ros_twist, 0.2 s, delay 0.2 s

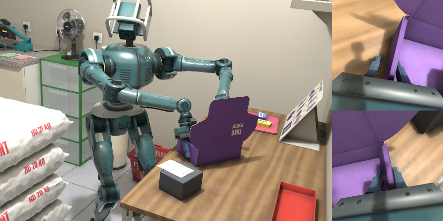R 618 34 874, 47 0 -88, 0 -100 0, 31. L 593 261 865, 42 1 -91, 2 -100 0, 40. Base. Camera 1725 -811 1569, -79 50 -34, 51 86 8

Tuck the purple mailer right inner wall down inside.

right_twist: {linear: {x: 0.001, y: -0.004, z: 0.001}, angular: {x: 0.01, y: 0.00, z: -0.04}}
right_gripper: {position: 0.000}
left_twist: {linear: {x: 0.000, y: 0.000, z: 0.000}, angular: {x: 0.00, y: 0.00, z: 0.00}}
left_gripper: {position: 0.040}
cmd_vel: {linear: {x: 0.000, y: 0.000}, angular: {z: 0.00}}
